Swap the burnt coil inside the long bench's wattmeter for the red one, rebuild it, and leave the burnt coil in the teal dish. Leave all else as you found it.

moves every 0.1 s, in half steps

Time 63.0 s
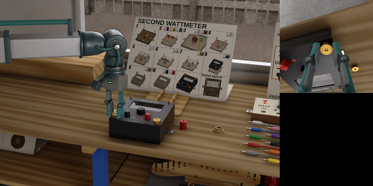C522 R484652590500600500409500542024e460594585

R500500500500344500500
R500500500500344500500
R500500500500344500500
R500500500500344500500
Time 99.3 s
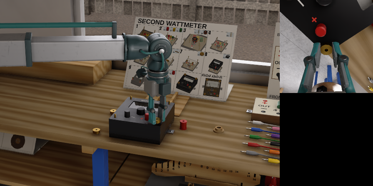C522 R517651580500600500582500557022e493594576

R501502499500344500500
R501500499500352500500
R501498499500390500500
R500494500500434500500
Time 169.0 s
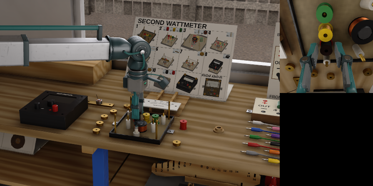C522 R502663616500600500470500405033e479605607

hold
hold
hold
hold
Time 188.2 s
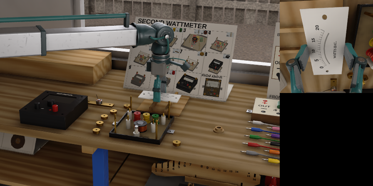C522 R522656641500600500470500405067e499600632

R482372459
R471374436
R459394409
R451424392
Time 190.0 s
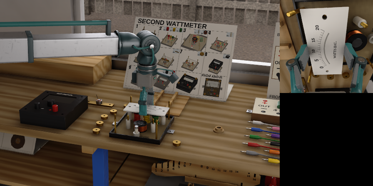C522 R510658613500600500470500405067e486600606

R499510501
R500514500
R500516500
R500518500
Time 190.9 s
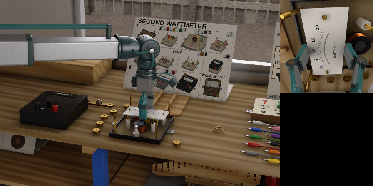C522 R510662613500600500470500405067e486603606

hold
hold
hold
hold
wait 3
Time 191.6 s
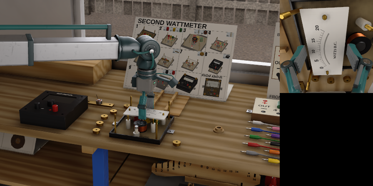C522 R510662613500600500470500405078e486603606

R497474503500476500500
R490448510500450500500
R471416528500430500500
R447406549500424500460
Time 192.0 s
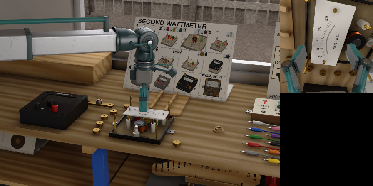C522 R508655615500600500491500400078e484597607

R421414574500422500460
R402436592500422500460
R389462604501422501460
R385484608501424501500
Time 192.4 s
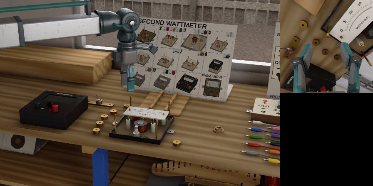C522 R491643631500600500540500409048e470587619

R383504610500424500500
R385522608500424500500
R395552598500422500500
R411576583500422503500
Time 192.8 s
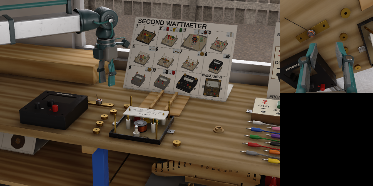C522 R472647648501600500576499435037e452589634

R440588555500422503500
R465580533500428500500
R486554514500448500500
R496528504
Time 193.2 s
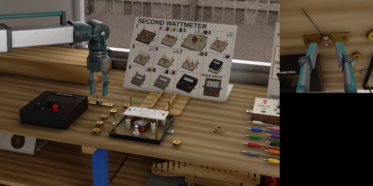C522 R466659654500600499595500468037e445601641

hold
hold
hold
hold
R500518500
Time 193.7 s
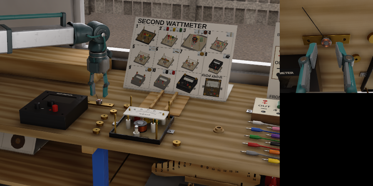C522 R466660654500600499595500469037e445602641

R500534500
R500542500
R500534500
R500520500
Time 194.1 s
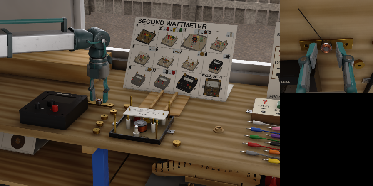C522 R466666654500600499595500469037e445607641

hold
R500504500
R500502500500500500473
hold
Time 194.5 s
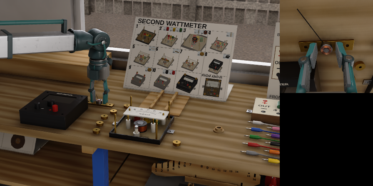C522 R466667654500600499595500469037e445608641

hold
hold
hold
hold
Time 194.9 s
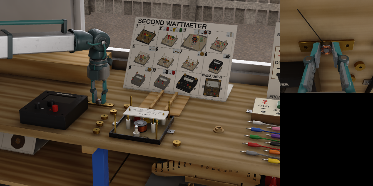C522 R466667654500600499595500469023e445608641

hold
hold
R500494500
R500484500
R501460496
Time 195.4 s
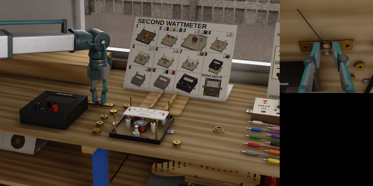C522 R466666654500600499595500469023e445607641

R507436487
R523410466
R542394440
R562402409
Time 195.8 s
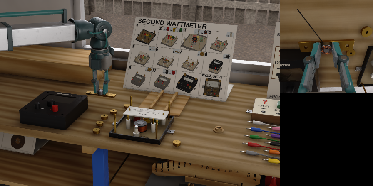C522 R469654649500600499595500469023e448596637

R577418387
R587444371
R592462364
R594478362
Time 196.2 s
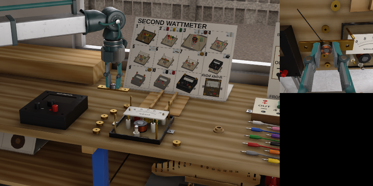C522 R483642629500600500595500469023e460586619

R594488362
R593504363
R589520370
R570542397
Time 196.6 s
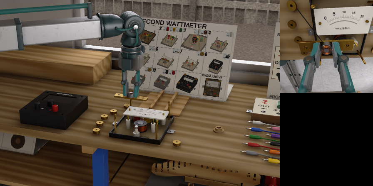C522 R497642609500600500595500469023e475586600

R548556429
R523552464
R509540486
hold
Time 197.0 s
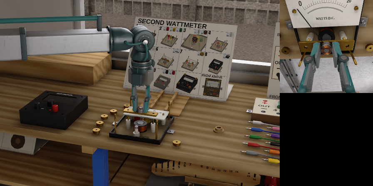C522 R505651598500600500595500469023e481593592

R500508500
hold
hold
hold
R499502501
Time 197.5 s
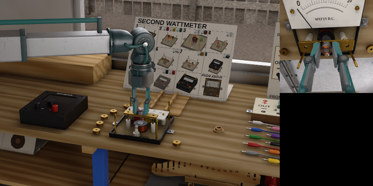C522 R505652598500600499595500469023e481594592

R499506501
R499510501
R500514500
R500518500
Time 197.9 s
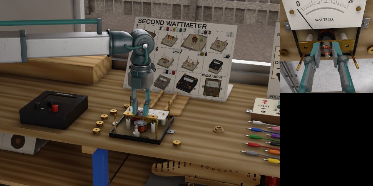C522 R505653598500600499595500469023e481596592

R500524500
R500522500
R500518500
R500510500
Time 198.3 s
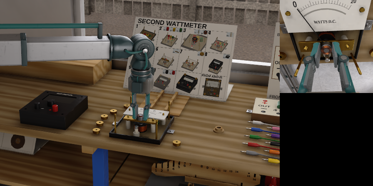C522 R505657598500600499595500469023e481599592

hold
hold
R500502500501500499513
hold
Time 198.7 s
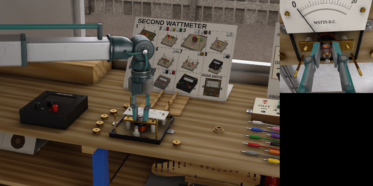C522 R505658598500600500595500469023e481600592

hold
R500502500500500500500
hold
hold
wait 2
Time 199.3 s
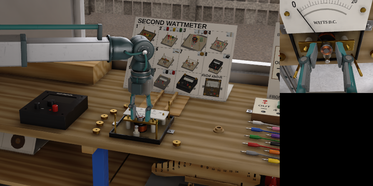C522 R505658598500600500595500469036e481600591

R500472500500482500500
R497442503500464500500
R484406512500450500500
R463394528500446500500
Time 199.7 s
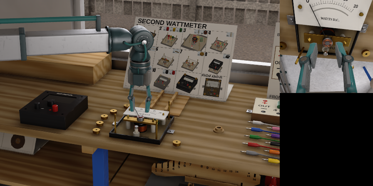C522 R504648599500600500599500488036e480593592

R431422555500446500500
R401466579500446500500
R384512593500446500500
R379544594500446500500
